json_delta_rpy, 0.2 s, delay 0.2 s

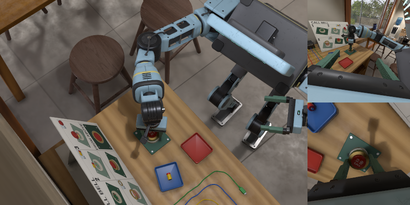R 643 -146 842, 0 0 -100, 56 -83 0, 57. L 395 165 1054, 45 -87 -20, -89 -44 -10, 110. Base. Camera 1127 283 2481, -32 -28 -90, -64 77 -1

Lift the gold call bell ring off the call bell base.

{"right": {"position": {"x": 0.1, "y": 0.0, "z": 1.5}, "rotation": {"roll": 0.1, "pitch": 0.5, "yaw": 23.2}, "grip": 0.43}}
